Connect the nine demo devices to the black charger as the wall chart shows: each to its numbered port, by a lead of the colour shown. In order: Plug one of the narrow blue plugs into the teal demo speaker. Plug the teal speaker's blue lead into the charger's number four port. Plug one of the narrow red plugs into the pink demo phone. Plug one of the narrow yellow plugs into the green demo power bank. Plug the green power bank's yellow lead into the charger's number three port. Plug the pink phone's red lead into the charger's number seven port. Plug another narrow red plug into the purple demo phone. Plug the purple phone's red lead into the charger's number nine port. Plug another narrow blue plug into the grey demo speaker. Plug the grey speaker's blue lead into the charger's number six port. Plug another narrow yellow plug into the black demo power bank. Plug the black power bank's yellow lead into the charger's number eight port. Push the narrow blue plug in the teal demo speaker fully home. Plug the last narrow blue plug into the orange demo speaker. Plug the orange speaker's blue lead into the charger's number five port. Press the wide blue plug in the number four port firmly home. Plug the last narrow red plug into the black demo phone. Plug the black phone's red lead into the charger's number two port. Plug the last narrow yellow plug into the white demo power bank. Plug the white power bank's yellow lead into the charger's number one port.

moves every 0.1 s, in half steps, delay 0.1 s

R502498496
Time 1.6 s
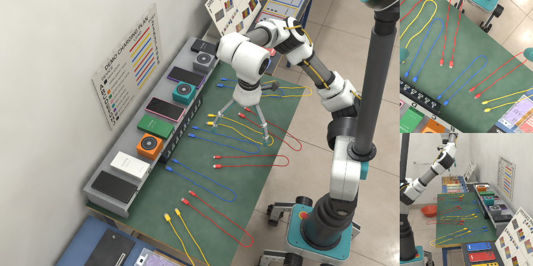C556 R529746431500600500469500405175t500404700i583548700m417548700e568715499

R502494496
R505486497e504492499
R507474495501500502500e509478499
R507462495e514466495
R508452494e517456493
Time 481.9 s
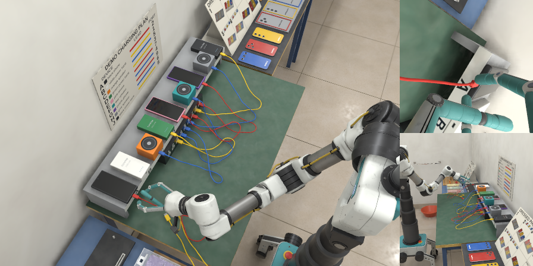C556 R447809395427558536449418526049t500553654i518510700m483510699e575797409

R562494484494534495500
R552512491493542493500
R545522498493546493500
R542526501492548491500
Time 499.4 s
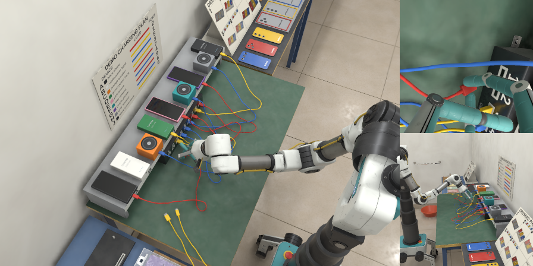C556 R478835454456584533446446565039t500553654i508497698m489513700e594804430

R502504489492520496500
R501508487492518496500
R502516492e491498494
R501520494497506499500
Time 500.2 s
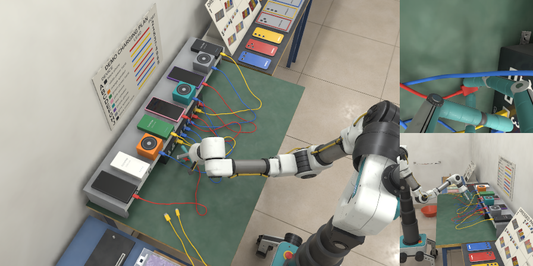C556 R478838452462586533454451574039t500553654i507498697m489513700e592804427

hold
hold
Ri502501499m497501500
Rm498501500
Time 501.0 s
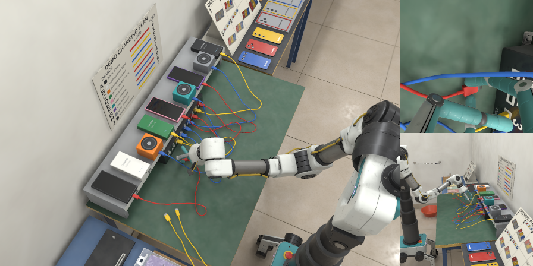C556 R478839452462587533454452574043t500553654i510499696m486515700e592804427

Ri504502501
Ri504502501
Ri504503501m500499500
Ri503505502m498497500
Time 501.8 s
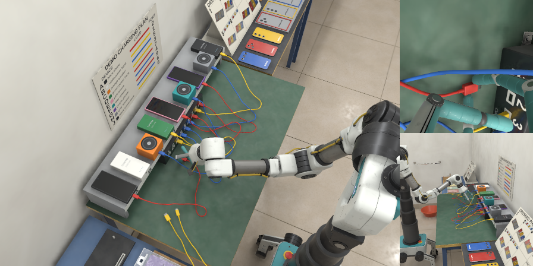C556 R478839452462587533454452574048t500553654i517508698m484512699e592804427

R501494497501498502500i500501501m499499500
R503486498504496502500
R505484497508490504500
R506488498513484508500
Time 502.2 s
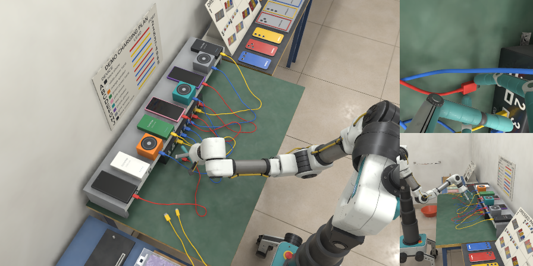C556 R478838452461586534453450572049t500553654i517509699m483510699e593804427

R508496497515480511500
R509500499516478513500
R508500497517478515500
R509502499519476514500
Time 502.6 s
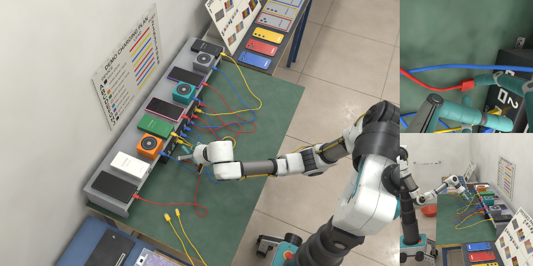C556 R479837452451579536448440561049t500553654i517509699m483510699e601806431

R508502497519476514500
R509502499519476514500
R507502500517476515500
R507502500517476515500
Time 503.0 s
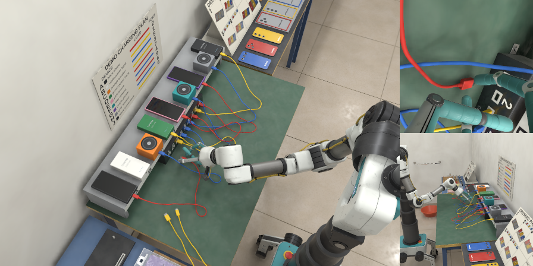C556 R479837452440571537446430546049t500553654i517509699m483510699e610807436

R507502500517476515500
R509502499519476514500e550492538
R507504500518478512500e546492536
R507508500515482511500
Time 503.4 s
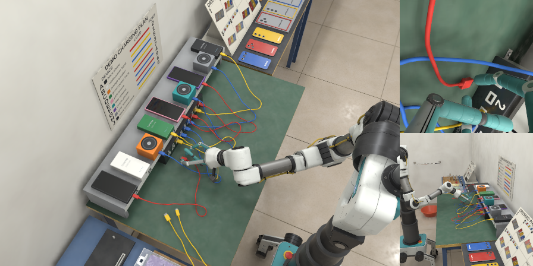C556 R480837453429562535446421530049t500553654i517509699m483510699e619806442

R504512499511486509500
R503516498
R502516496
hold
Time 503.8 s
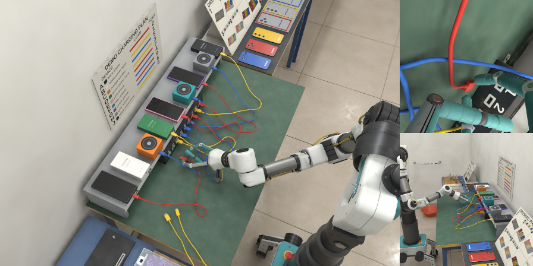C556 R480840453425557533448418523049t500553654i517509699m483510699e623806443

hold
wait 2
Ri493496500m507496500
hold
Ri494497500m506496500
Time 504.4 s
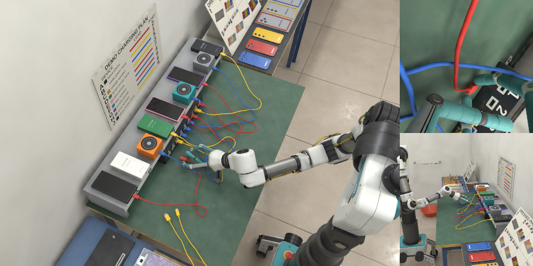C556 R480841453425557533448418523044t500553654i514507700m486508699e623806443

Ri494497499m507496499
Ri491496499m508496499
Ri490497498m509496498
Ri488497497m511496497
Ri487496496m513496496
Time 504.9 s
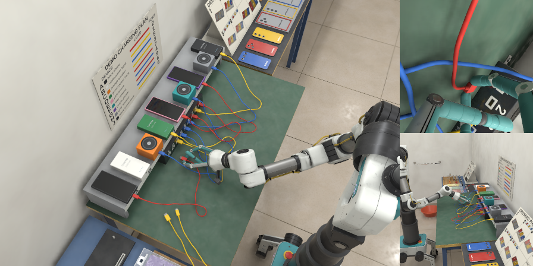C556 R480840453425557533448418523041t500553654i512506701m487506701e623806443

Ri486497495m514497495
Rm515497495
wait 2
R500486500
R499472503
R493460512
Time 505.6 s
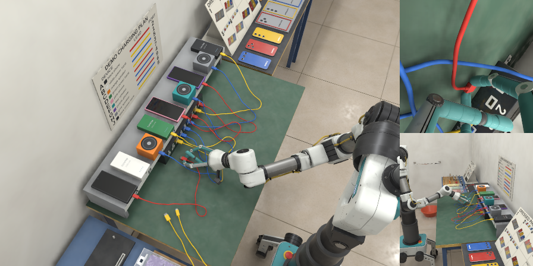C556 R480839453425557533448418523041t500553654i512505700m488506700e623806443

R487458521
R483466528500502500500
R481476530
R486486519
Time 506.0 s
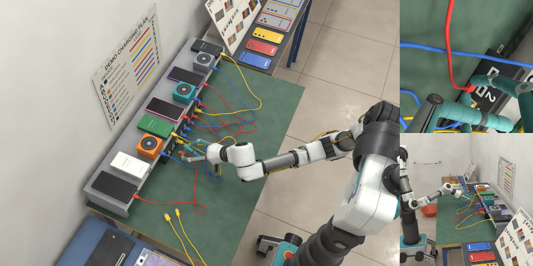C556 R478833458425557534448418523041t500553654i512505700m488506700e620805446

hold
R498496501
hold
hold
hold
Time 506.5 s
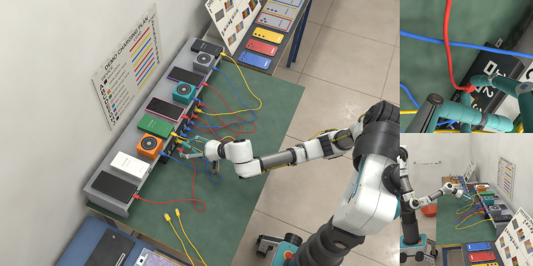C556 R477832459425557534448418524041t500553654i512505700m488506700e619804447

R493498497503502501500e493498505
R487498499504502502500
R484498501
R487500502
R491500504
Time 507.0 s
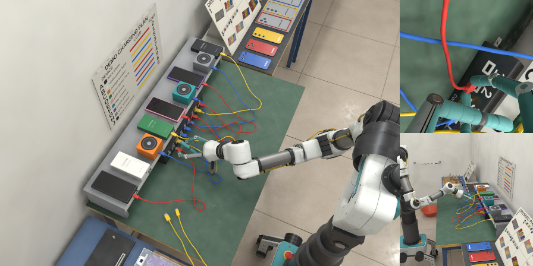C556 R474832460425556535449417523041t500553654i512505700m488506700e617804447

R493500505
R492498506
R489498505
R487496506
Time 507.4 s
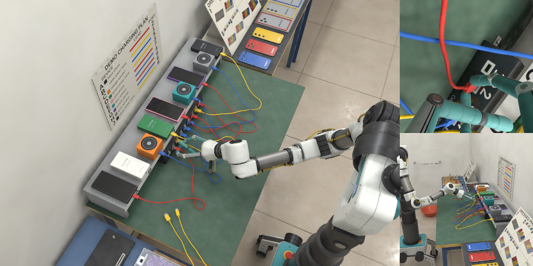C556 R473833461425556535449417523040t500553654i512504700m488505700e616804447

R487496506
R489496505
hold
R497498499
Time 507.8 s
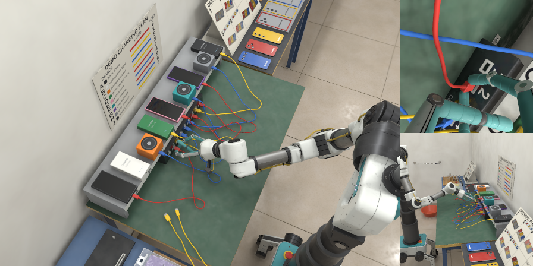C556 R472833461425556535449417523039t500553654i512501699m489502699e614804447

R502498499
hold
hold
hold
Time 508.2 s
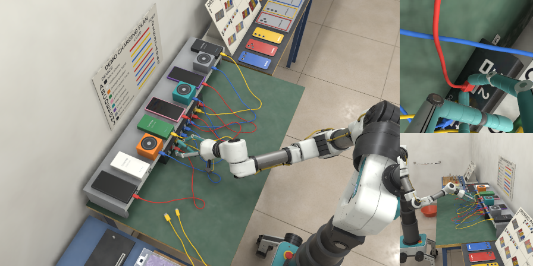C556 R472832461425556535449417523039t500553654i512502699m489502699e615804447

R499498498i507504500m494504499
Ri506504499m495503498
Ri506504499m495503498
Ri502502500m495503501
